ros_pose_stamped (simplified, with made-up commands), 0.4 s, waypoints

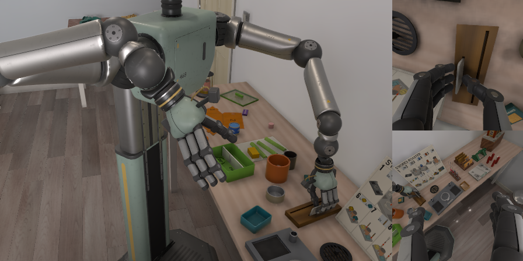R 462 -377 495, 65 20 -73, 24 -97 -5, 126, tips 0 -75 145, 23 74 147, 0 74 147, -23 74 147. L 600 120 56, 13 -8 -99, -85 50 -15, 14, tips 0 17 145, 23 -14 147, 0 -14 147, -23 -15 147. Base. Camera 741 -902 903, -47 72 -51, 83 55 1
right_pose: {position: {x: 0.4616, y: -0.3773, z: 0.4950}, orientation: {x: -0.925, y: -0.104, z: -0.359, w: 0.068}}
right_gripper: {position: 0.1261}
right_thumb: {thumb_x: 0.0000, thumb_y: -0.0753, thumb_z: 0.1451}
right_index: {index_x: 0.0230, index_y: 0.0736, index_z: 0.1467}
right_middle: {middle_x: 0.0000, middle_y: 0.0736, middle_z: 0.1467}
right_ring: {ring_x: -0.0230, ring_y: 0.0736, ring_z: 0.1467}
left_pose: {position: {x: 0.6002, y: 0.1196, z: 0.0564}, orientation: {x: -0.494, y: 0.866, z: -0.065, w: 0.037}}
left_gripper: {position: 0.0137}
left_thumb: {thumb_x: 0.0000, thumb_y: 0.0173, thumb_z: 0.1445}
left_index: {index_x: 0.0230, index_y: -0.0141, index_z: 0.1466}
left_middle: {middle_x: 0.0000, middle_y: -0.0140, middle_z: 0.1466}
left_ring: {ring_x: -0.0230, ring_y: -0.0145, ring_z: 0.1465}
base: {forward: 0.0000, left: 0.0000, turn_left: 0.000}

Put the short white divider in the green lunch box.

right_pose: {position: {x: 0.4617, y: -0.3773, z: 0.4948}, orientation: {x: -0.925, y: -0.104, z: -0.360, w: 0.067}}
left_pose: {position: {x: 0.6002, y: 0.1197, z: 0.0565}, orientation: {x: -0.494, y: 0.866, z: -0.065, w: 0.037}}
left_gripper: {position: 0.0008}
left_thumb: {thumb_x: 0.0000, thumb_y: 0.0112, thumb_z: 0.1445}
left_index: {index_x: 0.0230, index_y: -0.0062, index_z: 0.1466}
left_middle: {middle_x: 0.0000, middle_y: -0.0061, middle_z: 0.1467}
left_ring: {ring_x: -0.0230, ring_y: -0.0066, ring_z: 0.1466}
base: {forward: -0.0003, left: 0.0001, turn_left: 0.000}
